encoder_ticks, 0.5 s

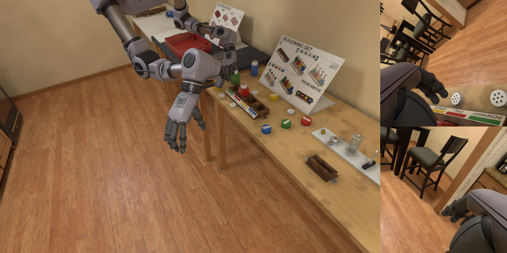R joints 31 5 74 -35 -96 85, 576 -420 323, 13 -3 -99, -2 -100 3, 96, tips 15 -12 123, 26 105 124, 5 106 125, -16 106 122, -40 102 103. L joints -23 20 112 52 -63 -84, 317 265 128, 29 5 -96, -22 98 -2, 68, tips 15 -5 124, 24 -88 126, 5 -88 125, -11 -40 66, -27 -37 59. Torso joints 779. Base. Camera 935 -798 809, -53 55 -64, 79 60 -13
2403,2101,2885,1650,961,3018,96,15,-12,123,26,105,124,5,106,125,-16,106,122,-40,102,103,1785,2273,3326,2640,1329,1087,68,15,-5,124,24,-88,126,5,-88,125,-11,-40,66,-27,-37,59,779,0,0,2048

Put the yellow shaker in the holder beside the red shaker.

2403,2100,2885,1649,961,3019,96,15,-12,123,26,105,124,5,106,125,-16,106,122,-40,102,103,1541,2230,3411,2462,1608,1316,68,15,-5,124,24,-88,126,5,-89,125,-11,-40,66,-27,-37,59,779,0,0,2048
